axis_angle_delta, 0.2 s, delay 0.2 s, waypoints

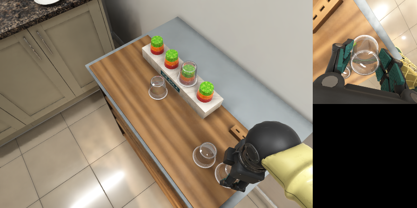R 540 -334 986, 0 0 -100, -100 -9 0, 60. Camera 360 -203 1566, 44 23 -87, 41 -91 -3

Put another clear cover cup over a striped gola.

position: 6.3 3.9 7.8; rotation: -0.92 -0.26 0.30 0.2; gripper: 5.9
